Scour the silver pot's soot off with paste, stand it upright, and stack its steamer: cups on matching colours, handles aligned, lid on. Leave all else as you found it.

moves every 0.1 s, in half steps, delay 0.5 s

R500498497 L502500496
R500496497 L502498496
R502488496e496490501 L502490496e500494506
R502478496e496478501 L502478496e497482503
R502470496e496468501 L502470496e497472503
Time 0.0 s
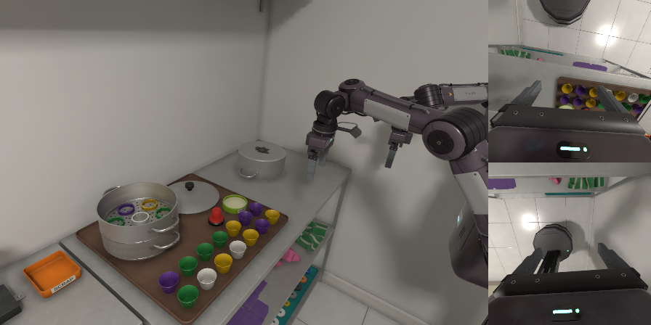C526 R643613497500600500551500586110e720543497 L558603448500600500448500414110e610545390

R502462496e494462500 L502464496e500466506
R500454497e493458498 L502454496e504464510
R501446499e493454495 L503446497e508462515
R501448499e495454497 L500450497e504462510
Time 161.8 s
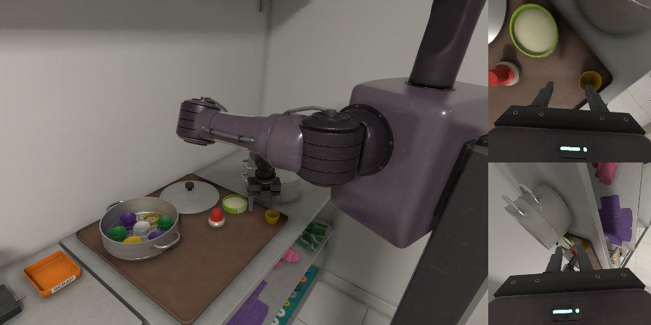C526 R595631485417553520529570434028e686586405 L522651463499599515600500509063e474551402

L500498497
hold
L500498497500502500500
L500500497
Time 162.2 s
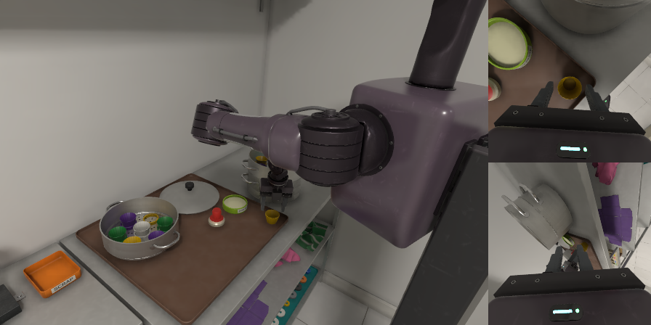C526 R595631485417553520529570434028e686586405 L531654466500598517600500499063e481554409

L500512497
L499526496
L500530494
L500526494500500500485
L499516496
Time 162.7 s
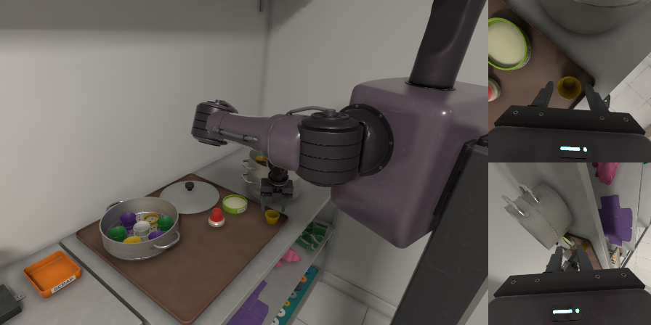C526 R595631485417553520529570434028e686586405 L531654466500598517600500498063e481554409

hold
L500498497
hold
hold
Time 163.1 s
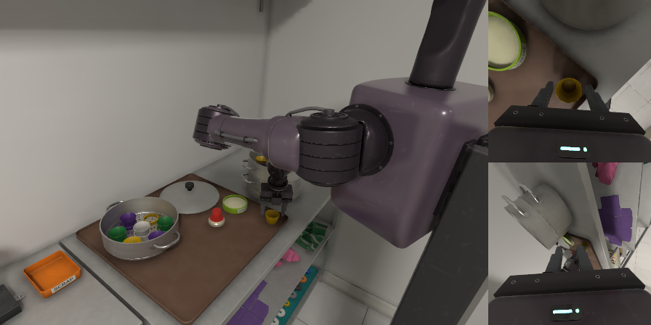C526 R595631485417553520529570434028e686586405 L532659466500599517600500498063e482557409

L500496497
L500478497500500500496
L497458497
L486440496e485460495
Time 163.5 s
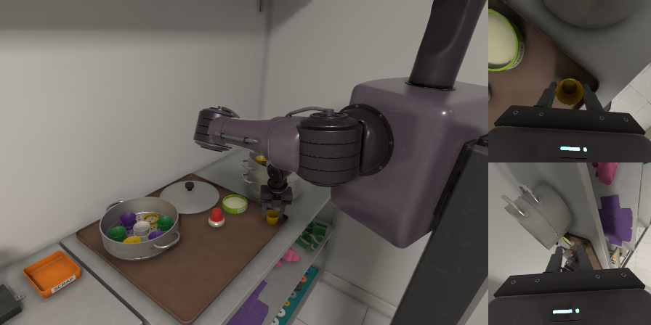C526 R595631485417553520529570434028e686586405 L532661466500599517600500498051e483558409

L469432495
L441444493
L411464490
L389476489
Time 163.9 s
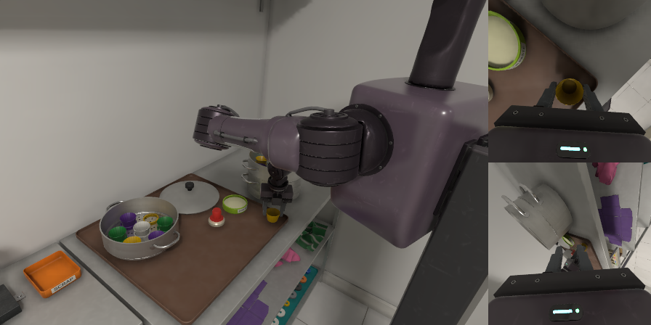C526 R595631485417553520529570434028e686586405 L532657466500599517600500498051e482557409

L376482489
L372484488
L372484488
L375484488
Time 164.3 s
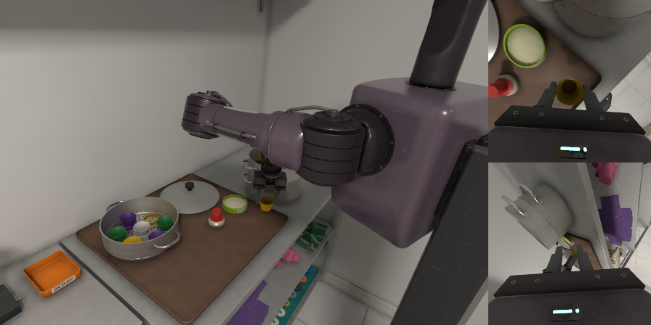C526 R595631485417553520529570434028e686586405 L519644465500599517600500498051e474547402

L373482489e479482458
L370482489e485482465
L372484488e491486478
L373484489
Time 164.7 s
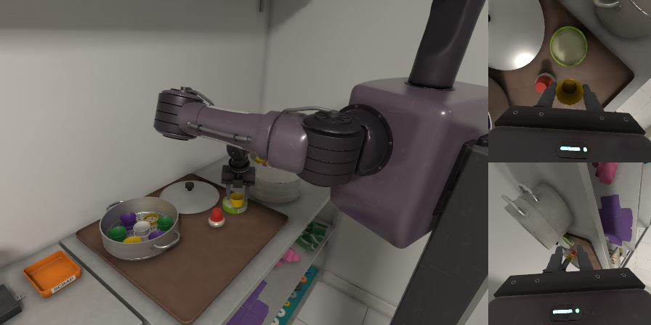C526 R595631485417553520529570434028e686586405 L491641462500599517600500498051e464543388

L372482491501498501500
L375490488
L380498488
L400522492
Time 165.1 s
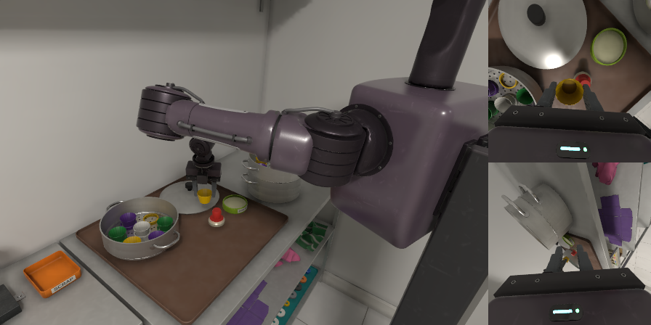C526 R595631485417553520529570434028e686586405 L466638460500599517600500498051e461540381

L422546494
L451570495
L473582497
L492568497
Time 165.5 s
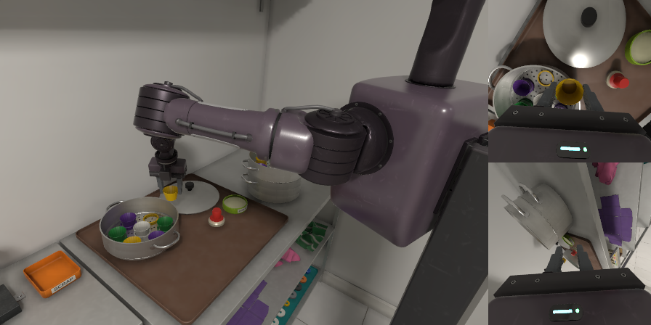C526 R595631485417553520529570434028e686585405 L434635457500599517600500499051e461540381

L500544497
L503520497
hold
L502498496
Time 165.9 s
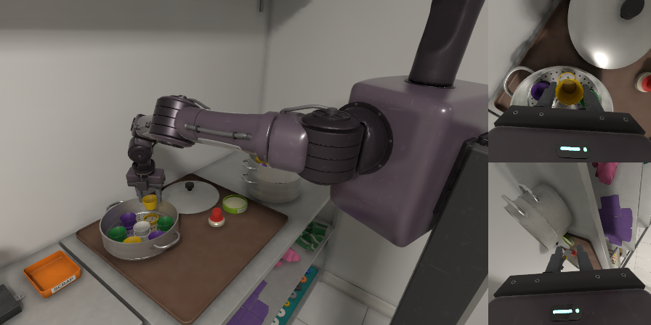C526 R595631485417553520529570434028e686585405 L422650457500599517600500498051e466550391

hold
hold
hold
hold
